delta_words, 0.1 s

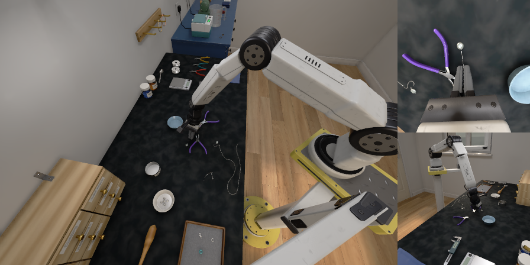R -39 656 421, -16 94 -29, -87 0 49, 1. Camera 1435, 0 83 56, 100 0 0

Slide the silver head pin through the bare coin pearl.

R right 5 down 1 near 3 cw 7 close 1
